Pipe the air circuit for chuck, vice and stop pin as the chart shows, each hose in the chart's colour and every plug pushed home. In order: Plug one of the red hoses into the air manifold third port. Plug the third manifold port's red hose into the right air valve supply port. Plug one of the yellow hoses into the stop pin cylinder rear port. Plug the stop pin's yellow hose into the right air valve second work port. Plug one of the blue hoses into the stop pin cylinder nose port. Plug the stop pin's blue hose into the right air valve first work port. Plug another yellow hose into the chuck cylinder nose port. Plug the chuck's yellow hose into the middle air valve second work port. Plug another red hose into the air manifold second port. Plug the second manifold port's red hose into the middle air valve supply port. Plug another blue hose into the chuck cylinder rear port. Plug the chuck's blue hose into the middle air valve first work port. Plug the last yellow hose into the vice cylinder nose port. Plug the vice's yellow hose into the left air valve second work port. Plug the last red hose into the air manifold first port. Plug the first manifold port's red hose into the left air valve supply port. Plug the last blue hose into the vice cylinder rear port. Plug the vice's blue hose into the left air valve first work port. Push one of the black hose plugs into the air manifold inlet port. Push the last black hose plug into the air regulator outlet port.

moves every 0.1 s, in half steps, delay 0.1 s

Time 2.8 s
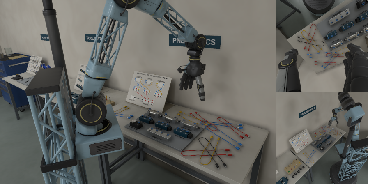C521 R572610523500600500472500596152t500408676i530590678m500590678r470590678e486482472

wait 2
Re504494502
R500502500e508488502
Re512482502
Re516478504
Re518472504
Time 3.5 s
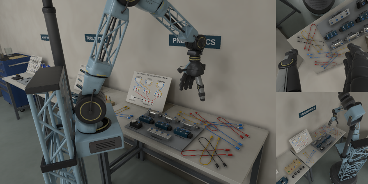C521 R572610523500600500472500596152t500408676i530590678m500590678r470590678e488479473

Re520470506
Re522468506
Re522466508
Re524466506
Re524468506
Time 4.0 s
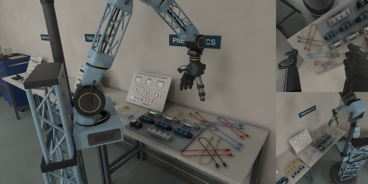C521 R572610523499600500472500596152t500408676i530590678m500590678r470590678e494471474

Re522470506
Re518474506
R498498500e516478506
Re512480504
hold
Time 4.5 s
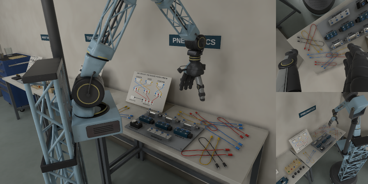C521 R572610523500600500472500596152t500408676i530590678m500590678r470590678e499464476

Re506492502
hold
hold
hold
hold
hold
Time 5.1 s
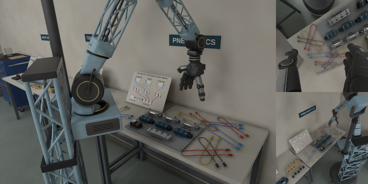C521 R572610523500600500472500596152t500408676i530590678m500590678r470590678e500463476

Ri500504498r500504498
Ri500515493r500515493
Ri500522489r500522489
Ri500523487r500523487
Ri500517488r500517488
Ri500511492r500511492
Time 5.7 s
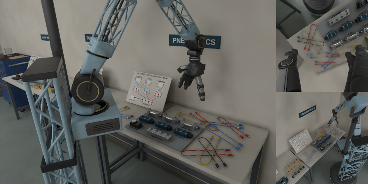C521 R572610523500600500472500596152t500407676i530615665m500590678r470615665e500463476

Ri500509492r500509492
hold
R500500498t500501500m500499500
R510504492500488502500t500505500i500502498m500496500r500502498
R520508484498472506500t500508500m500492500
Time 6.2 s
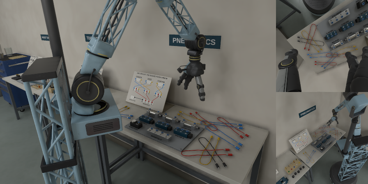C521 R572610523499600500469500595152t500409676i530624657m500589678r470624657e500464476

R528518480498462508500t500510500m500490500
R526524482498460510500t500510500m500490500
R524526484496460508500t500509499m500490499
R524526484496460508500t500508499m500490499
R524528484496460508500t500506499m500490499
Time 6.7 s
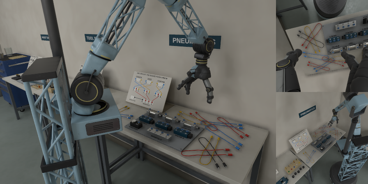C521 R578616518493600496439498579126t500423676i530625657m500572678r470625657e511470473

R522530484496460508500t500506500m500489500
R522530484494460506500t500507500m500489500
R522528484494460506500t500508500m500488500
R522528486494460506500t500509500m500488500
R522528486494460504500t500509500m500488500
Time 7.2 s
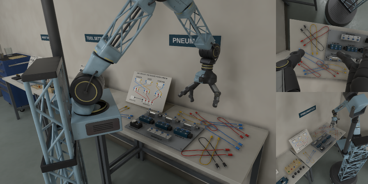C521 R584623514489599489415496553100t500432676i530625657m500556678r470625657e521478471

R522530484492460504500t500509500m500488497
R520530484492460504500t500509500m500488492
R522530486492462504500t500509500m500489487
R520530486492462502500t500509500m500490485
R520528486490460502500t500509500m500490490
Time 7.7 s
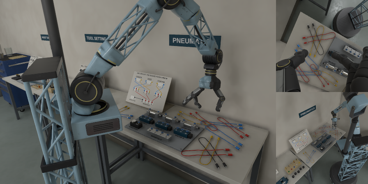C521 R589631510490597479402495521069t500444676i530625657m500537665r470625657e529484473

R520528486490460502500t500510496m500490495
R520530486490460500500t500511491m500490499
R518532486492460500500t500512486m500494500
R516530486492460500500t500511485m500495500
R518530486490460500500t500510489m500495499
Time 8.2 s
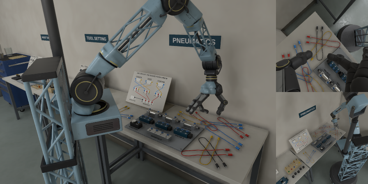C521 R594638506498595470401494486040t500462664i530625657m500525661r470625657e533490475

R516532486490460498500t500508494
R516534488492460498500t500507499m500497500
R514532488492460496500t500506500m500499500
R514532488492460496500t500505501
R512534488492460496500t500506500
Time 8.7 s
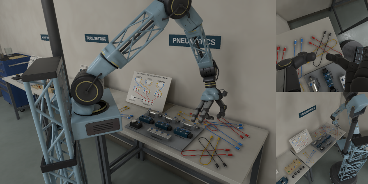C521 R599647502511593464412492453026t500472658i530625657m500521660r470625657e536493478

R512534490492460496500
R510536490492460496500t500501499i500500501m500498499r500500501
R510536492492460494500t500499500m500500501
R506536492492460494500t500499500m500499500
R506536492494460494500t500502500i500497502m500497499r500497502
